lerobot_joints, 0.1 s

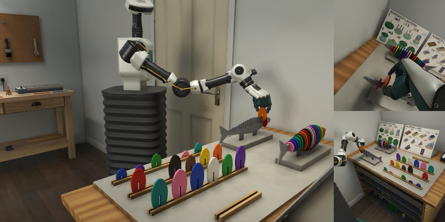R joints 50 -8 59 -24 -72 48, 699 -200 158, 16 15 -97, 77 -64 3, 23, tips 15 21 124, 15 73 126, 6 45 63, -10 42 56, -22 42 51. Torso joints 414. Base. Camera 488 -1537 439, -20 96 -22, 98 20 -1
{"j1.pos": 50.0, "j2.pos": -7.6, "j3.pos": 58.7, "j4.pos": -24.0, "j5.pos": -72.3, "j6.pos": 47.9, "grip.pos": 24, "thumb_x.pos": 14.9, "thumb_y.pos": 20.7, "thumb_z.pos": 124.2, "index_x.pos": 14.7, "index_y.pos": 72.8, "index_z.pos": 125.5, "middle_x.pos": 6.4, "middle_y.pos": 45.2, "middle_z.pos": 62.6, "ring_x.pos": -10.4, "ring_y.pos": 42.0, "ring_z.pos": 56.0, "little_x.pos": -22.1, "little_y.pos": 42.3, "little_z.pos": 50.9, "t1.pos": 414.1, "forward.pos": 0.0, "left.pos": 0.0, "turn_left.pos": 0.0}

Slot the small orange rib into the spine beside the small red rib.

{"j1.pos": 49.8, "j2.pos": -7.7, "j3.pos": 58.6, "j4.pos": -24.1, "j5.pos": -72.1, "j6.pos": 48.0, "grip.pos": 8, "thumb_x.pos": 15.6, "thumb_y.pos": 33.1, "thumb_z.pos": 122.2, "index_x.pos": 16.1, "index_y.pos": 60.7, "index_z.pos": 123.4, "middle_x.pos": 6.5, "middle_y.pos": 44.9, "middle_z.pos": 62.8, "ring_x.pos": -10.6, "ring_y.pos": 42.3, "ring_z.pos": 55.9, "little_x.pos": -21.7, "little_y.pos": 42.3, "little_z.pos": 50.7, "t1.pos": 414.1, "forward.pos": 0.0, "left.pos": 0.1, "turn_left.pos": 0.0}
